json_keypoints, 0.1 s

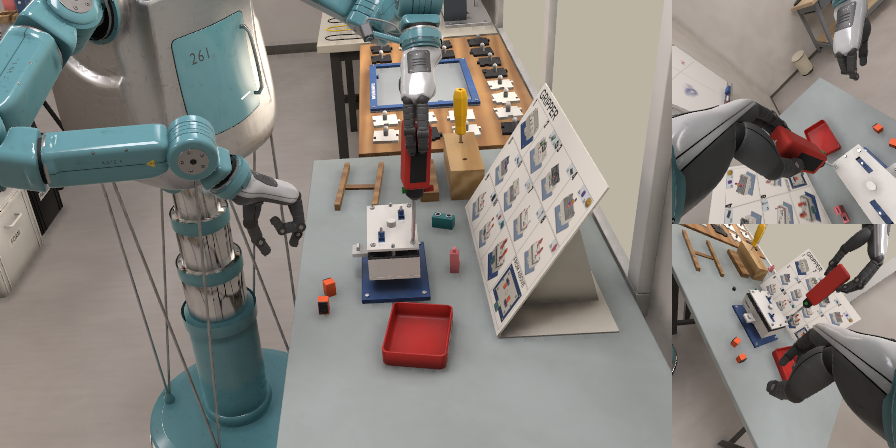R 410 -247 993, 0 0 -100, 57 82 0, 17, tips 15 24 124, 15 69 125, 7 44 74. L 543 -40 1098, 0 0 -100, -48 88 0, 37, tips 17 -20 124, 24 -73 126, 6 -71 125. Base. Camera 1039 -1012 1599, -49 71 -51, 85 52 -9
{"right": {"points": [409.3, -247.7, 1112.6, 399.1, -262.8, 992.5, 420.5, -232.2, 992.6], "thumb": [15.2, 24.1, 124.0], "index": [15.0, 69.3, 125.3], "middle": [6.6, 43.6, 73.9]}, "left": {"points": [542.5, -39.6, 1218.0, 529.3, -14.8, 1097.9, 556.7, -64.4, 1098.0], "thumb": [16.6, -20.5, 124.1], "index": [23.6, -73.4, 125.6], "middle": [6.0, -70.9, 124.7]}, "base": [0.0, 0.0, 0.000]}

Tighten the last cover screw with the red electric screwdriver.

{"right": {"points": [409.8, -247.8, 1112.3, 399.5, -263.0, 992.2, 421.1, -232.1, 992.4], "thumb": [15.3, 23.9, 124.0], "index": [15.2, 69.4, 125.3], "middle": [6.5, 43.6, 74.0]}, "left": {"points": [542.7, -39.0, 1212.2, 532.7, -20.4, 1092.3, 552.9, -56.9, 1092.2], "thumb": [18.4, -44.3, 118.4], "index": [22.7, -59.6, 122.9], "middle": [5.8, -62.0, 122.0]}, "base": [0.0, 0.1, 0.000]}
